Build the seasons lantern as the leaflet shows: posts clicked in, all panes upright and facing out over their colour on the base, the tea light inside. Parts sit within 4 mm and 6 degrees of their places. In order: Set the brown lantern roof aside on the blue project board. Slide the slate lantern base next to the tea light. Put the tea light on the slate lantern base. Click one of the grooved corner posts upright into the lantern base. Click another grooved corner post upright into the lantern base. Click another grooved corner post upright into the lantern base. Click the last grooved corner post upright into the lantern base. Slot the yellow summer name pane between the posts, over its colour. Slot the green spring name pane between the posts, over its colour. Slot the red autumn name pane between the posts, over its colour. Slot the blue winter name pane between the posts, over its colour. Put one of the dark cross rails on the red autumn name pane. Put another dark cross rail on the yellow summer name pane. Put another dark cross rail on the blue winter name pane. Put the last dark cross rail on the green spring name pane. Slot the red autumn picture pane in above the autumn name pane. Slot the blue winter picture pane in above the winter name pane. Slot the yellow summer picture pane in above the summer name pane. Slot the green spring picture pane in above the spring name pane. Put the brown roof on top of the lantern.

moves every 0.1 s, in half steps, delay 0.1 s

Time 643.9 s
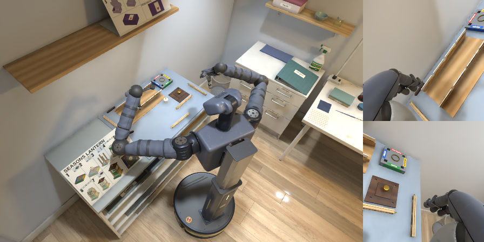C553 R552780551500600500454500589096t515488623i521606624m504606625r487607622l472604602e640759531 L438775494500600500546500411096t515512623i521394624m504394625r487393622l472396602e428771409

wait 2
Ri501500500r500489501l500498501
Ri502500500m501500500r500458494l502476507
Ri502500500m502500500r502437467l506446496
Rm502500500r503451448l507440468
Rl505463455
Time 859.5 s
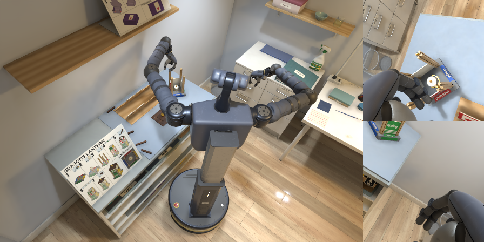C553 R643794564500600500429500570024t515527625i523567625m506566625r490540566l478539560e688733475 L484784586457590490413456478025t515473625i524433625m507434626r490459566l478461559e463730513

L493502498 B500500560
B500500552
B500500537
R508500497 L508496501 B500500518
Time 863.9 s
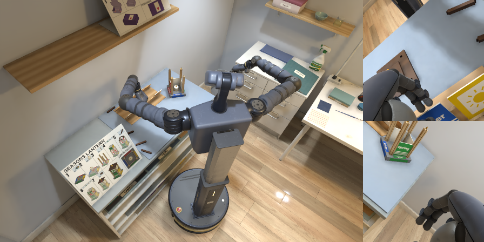C553 R612794578500600500416500554024t515527625i523567625m506566625r490540566l478539560e674734501 L433830534481597515425475562014t515467625i524438626m507439626r490459566l478461559e430753472

L483496514t500494500i500506500m500506500
L489492509t500494500i500506500m500506500
Lt500495499i499506499
Lt501483494i498507497m499508496r500500499l500500499
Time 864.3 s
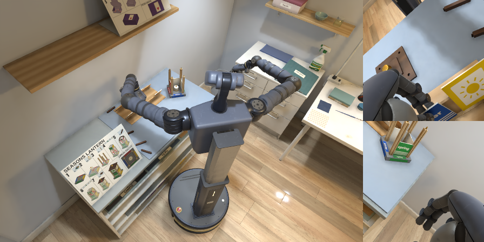C553 R612794578500600500416500554024t515527625i523567625m506566625r490540566l478539560e674734501 L430831537481597515425476562001t515461625i524445626m507446626r490459566l478461559e432753475

Lt504468484i496513494m498514491r500500497l501500497
Lt506458474i495518490m497520486
Lt506460475i496519490r500500497l501499497
Lt506460476i495520490m497521487r500500497
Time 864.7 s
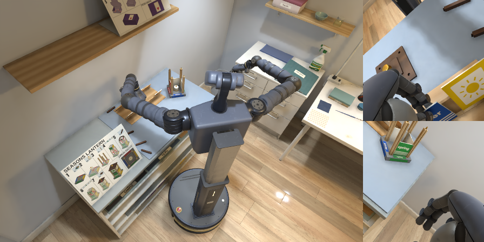C553 R612794578500600500416500554024t515527625i523567625m506566625r490540566l478539560e674734501 L430831537481597515425475562000t515458624i524447625m507447626r490460563l479461557e432753475

Lm497522486l500500498
Lr500500497l500500498
hold
L500492500r500499497l500499498e500490500
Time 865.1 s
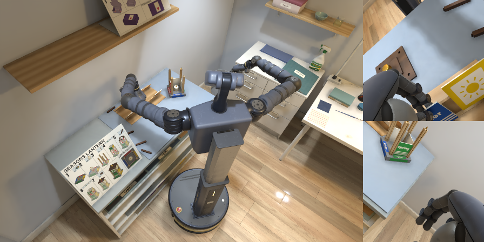C553 R612794578500600500416500554024t515527625i523567625m506566625r490540566l478539560e674734501 L430831537481597515425475562000t515458624i525447625m507447626r490460560l479460554e432753475

L502480498e494482497
L504460498
L504444496500498500500r500499498l500499499
L508422501500494498500
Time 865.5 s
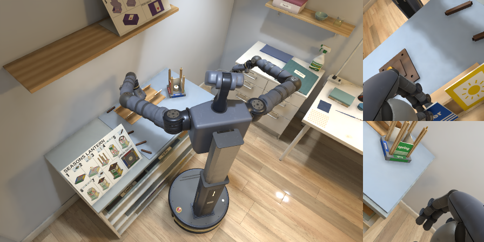C553 R612794578500600500416501554024t515527625i523567625m506566625r490540566l478539560e674734501 L430825537481597516425475562000t515458624i525447625m507447626r490459557l478459552e431750474

L515414507498488498500
L532418519498474496500
L547430532497458494500
L562444541497444490500e510482517
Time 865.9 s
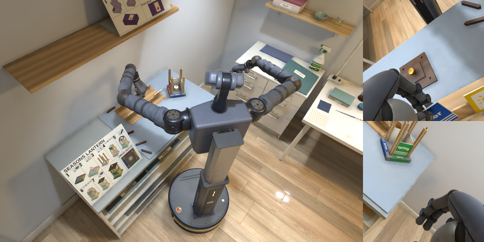C553 R612794578500600500416500554024t515527625i523567625m506566625r490540566l478539560e674734501 L435808539481597512417477551000t515458624i525447625m507447626r490458556l478459551e429744473

L570454546499436490500e507482513
L572458548499432490500r499499499l500500499e505484506
L572460546501432488500
L574458546503432488500
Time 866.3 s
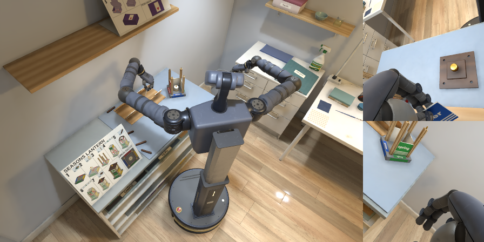C553 R612794578500600500416501554024t515527625i523567625m506566625r490540566l478539560e674734501 L450798549484599502402484507000t515458624i525447625m507447626r490458556l478458551e430741475

L572458546505432490500
L572458546505432490500
L572460546507432489500e496478498
L574462546509432491500e500472500
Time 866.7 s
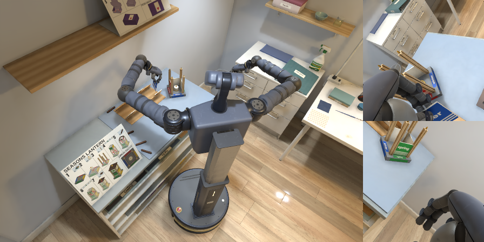C553 R612794578500600500416500554024t515527625i523567625m506566625r490540566l478539560e674734501 L466789559492600499409492459000t515458624i525447625m507447626r490457555l478459551e430738475

L574462544509432493500e507468509
L574464544509432493500e513464515
L574464546510432495500e524456526
L574466544510432497500e535450535
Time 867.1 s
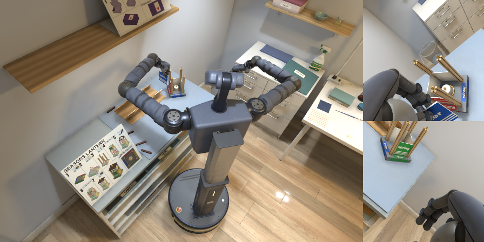C553 R612794578500600500416501554024t515527625i523567625m506566625r490540566l478539560e674734501 L482781568496600503440500420000t515458624i525447625m507447626r490457555l478459550e432731477

L574468542512434497500e548448544
L574472542512434499500e563456555
L574478544512432499500e576470562
L568494540510438499500e582482561
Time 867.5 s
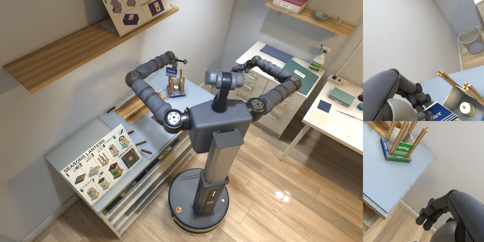C553 R612794578500600500416501554024t515527625i523567625m506566625r490540566l478539560e674734501 L495775577495600508478506403000t515458624i525447625m507447626r490457555l478459550e442721487

L555510533508448501500e579492553
L536520523506464501500
L519522512504480502500
L504514504502492500500
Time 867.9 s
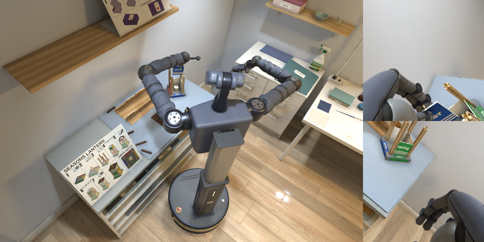C553 R612794579500600500416500554024t515527625i523567625m506566625r490540566l478539560e674734501 L508776584491599511515512402000t515458624i525447625m507447626r490457555l478459550e458719498

hold
hold
hold
hold
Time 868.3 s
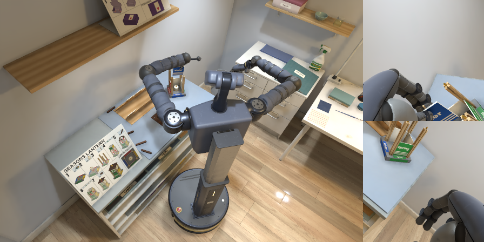C553 R612794578500600500416500554024t515527625i523567625m506566625r490540566l478539560e674734501 L508778585491599512519513403000t515458624i525447625m507447626r490457555l478459550e459720499

hold
L500504500496498498500
L500510500492496499500
L500512500494498499500
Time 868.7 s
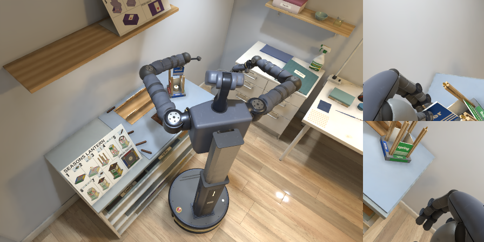C553 R612794578500600500416500554024t515527625i523567625m506566625r490540566l478539560e674734501 L508779585491599510520511403000t515458624i525447625m507447626r490457555l478459550e460720499

L500512500
L500514500
L500514500
L502510500
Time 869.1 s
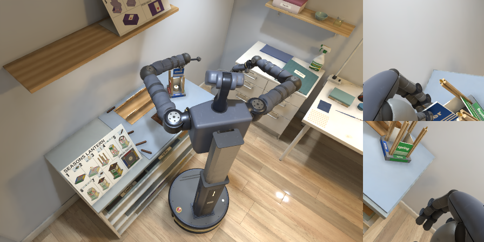C553 R612794579500600500416500554024t515527625i523567625m506566625r490540566l478539560e674734501 L508781585491599508520509403000t515458624i525447625m507447626r490457555l478459550e460722500

hold
L498504500501500492500
L490506499503500486500
L490506497503500490500
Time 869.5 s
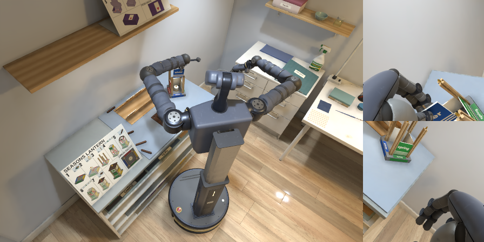C553 R612794579500600500416500554024t515527625i523567625m506566625r490540566l478539560e674734501 L508783585495600508520509403000t515458624i525447625m507447626r490457555l478459550e460723500

hold
hold
hold
L500498500
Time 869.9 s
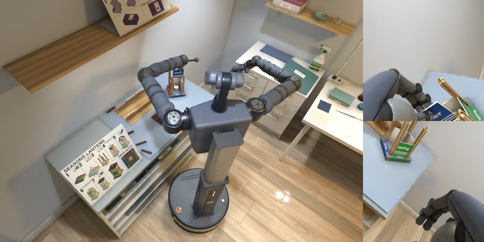C553 R612794578500600500416500554024t515527625i523567625m506566625r490540566l478539560e674734501 L507784584498600510521510403000t515458624i525447625m507447626r490457555l478459550e457725499

hold
hold
L498498498
hold
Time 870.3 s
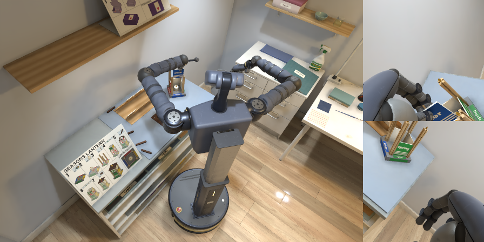C553 R612794578500600500416500554024t515527625i523567625m506566625r490540566l478539560e674734501 L507783584498600510521510403000t515458624i525447625m507447626r490457555l478459550e457725498

hold
L500500500
hold
L498504500t504467482i495517492m498519488
L500510500t503473487i496514494m498516491
L500520498t503477490i497512495m499514492
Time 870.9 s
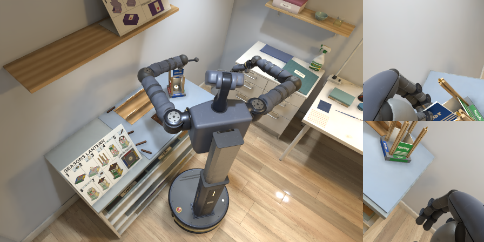C553 R612794578500600500416500554024t515527625i523567625m506566625r490540566l478539560e674734501 L507783584498600510521510403000t515458624i524447625m507447626r490457555l478459550e457725498

L498532498498500498500t503480492i498510496m499512493
L496542502488500497500t502482492i497509496e511516509
L496550504476500496500t502483494i498508497m503511494e523520516
L499554506469500495500t502484494m501510495e532524519
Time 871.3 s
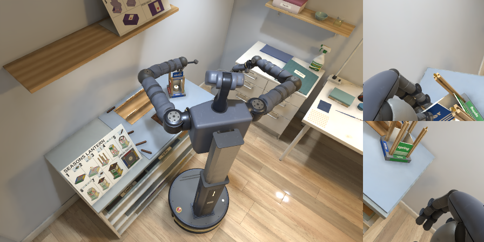C553 R612794578500600500416500554024t515527625i523567625m506566625r490540566l478539560e674733501 L507790584499600506521506402000t515459625i523447625m505447625r490457555l478459550e457728499

L499554506465500493500t501484494i499507497
L499552506465500493500t501485494m499509495
L499552506465500491500i499506498m499508496
L499554506465500493500t500485495
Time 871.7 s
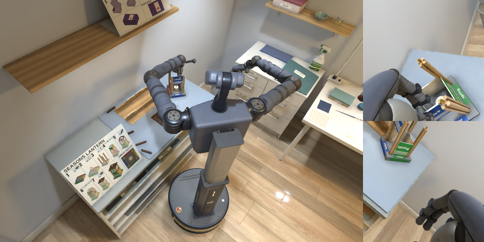C553 R612794579500600500416500554024t515527625i523567625m506566625r490540566l478539560e674733501 L507801585504598481520481404000t515460625i524447625m507448625r490457555l478459550e465734504

L499560506467500493500
L500564502473500494500i498505498
L500568498486500497500
L500564496494500501500i499504498
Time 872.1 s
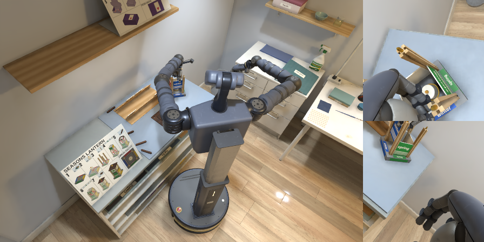C553 R612794579500600500416501554024t515527625i523567625m506566625r490540566l478539560e674733501 L507814586509591459519458411000t515462625i524447625m507447626r490457555l478459550e480745508

L500554496
L500538496
L500524496
L500514498
